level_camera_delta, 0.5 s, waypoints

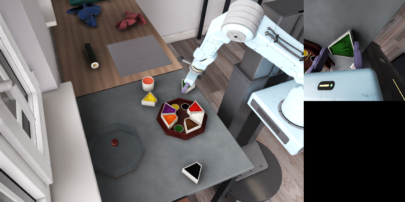R 189 833 838, -23 96 12, 44 -1 90, 67. Base. Camera 865, 0 76 65, 100 -1 0

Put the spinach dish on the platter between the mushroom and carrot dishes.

R499501498500500500487 B500500500
